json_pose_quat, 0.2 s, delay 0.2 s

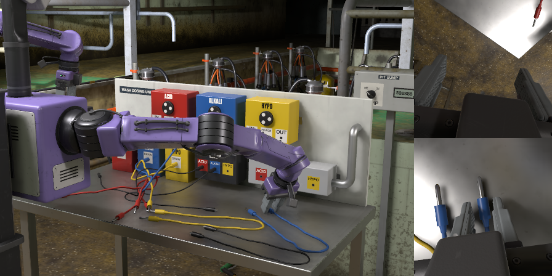R 547 -497 19, 32 46 -83, 82 -57 0, 27. L 442 231 282, -6 13 -99, -91 -42 0, 94. Base. Camera -999 -1212 610, 83 51 -22, 52 -85 0
{"right": {"position": [0.547, -0.497, 0.019], "rotation": [0.137, -0.846, -0.445, -0.260], "gripper": 0.027}, "left": {"position": [0.442, 0.231, 0.282], "rotation": [0.037, -0.841, 0.536, 0.060], "gripper": 0.094}, "base": [0.000, 0.000, 0.000]}

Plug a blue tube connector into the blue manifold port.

{"right": {"position": [0.547, -0.497, 0.018], "rotation": [0.137, -0.845, -0.445, -0.261], "gripper": 0.000}}
